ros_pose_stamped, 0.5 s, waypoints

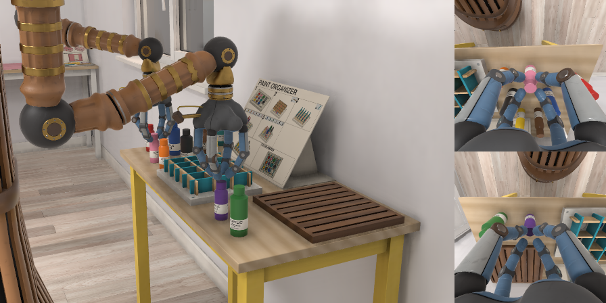R 457 -139 949, 0 0 -100, 65 76 0, 23, tips 0 -21 179, 21 0 178, 0 22 179, -21 0 179. L 420 398 915, 0 0 -100, -74 67 0, 37, tips 0 28 179, 28 0 179, 0 -28 179, -28 0 179. Base. Camera 21 -1302 1351, 35 90 -27, 93 -36 0
right_pose: {position: {x: 0.4571, y: -0.1391, z: 0.9486}, orientation: {x: -0.347, y: -0.938, z: 0.002, w: 0.001}}
right_gripper: {position: 0.0233}
right_thumb: {thumb_x: 0.0000, thumb_y: -0.0212, thumb_z: 0.1790}
right_index: {index_x: 0.0206, index_y: 0.0003, index_z: 0.1784}
right_middle: {middle_x: 0.0002, middle_y: 0.0217, middle_z: 0.1792}
right_ring: {ring_x: -0.0215, ring_y: -0.0002, ring_z: 0.1786}
left_pose: {position: {x: 0.4198, y: 0.3976, z: 0.9152}, orientation: {x: -0.404, y: 0.915, z: 0.000, w: 0.002}}
left_gripper: {position: 0.0369}
left_thumb: {thumb_x: 0.0000, thumb_y: 0.0285, thumb_z: 0.1791}
left_index: {index_x: 0.0280, index_y: 0.0000, index_z: 0.1790}
left_middle: {middle_x: 0.0000, middle_y: -0.0281, middle_z: 0.1789}
left_ring: {ring_x: -0.0281, ring_y: 0.0000, ring_z: 0.1789}
base: {forward: 0.0000, left: 0.0000, turn_left: 0.000}

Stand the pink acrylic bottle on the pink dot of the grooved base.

right_pose: {position: {x: 0.4571, y: -0.1392, z: 0.9486}, orientation: {x: -0.347, y: -0.938, z: 0.002, w: 0.001}}
right_gripper: {position: 0.0232}
right_thumb: {thumb_x: 0.0000, thumb_y: -0.0208, thumb_z: 0.1790}
right_index: {index_x: 0.0210, index_y: 0.0002, index_z: 0.1786}
right_middle: {middle_x: 0.0003, middle_y: 0.0216, middle_z: 0.1792}
right_ring: {ring_x: -0.0216, ring_y: -0.0002, ring_z: 0.1786}
left_pose: {position: {x: 0.4194, y: 0.3983, z: 0.9145}, orientation: {x: -0.404, y: 0.915, z: 0.000, w: 0.003}}
left_gripper: {position: 0.0265}
left_thumb: {thumb_x: 0.0000, thumb_y: 0.0225, thumb_z: 0.1791}
left_index: {index_x: 0.0229, index_y: 0.0000, index_z: 0.1790}
left_middle: {middle_x: 0.0000, middle_y: -0.0229, middle_z: 0.1790}
left_ring: {ring_x: -0.0230, ring_y: 0.0000, ring_z: 0.1790}
base: {forward: 0.0001, left: 0.0000, turn_left: 0.000}
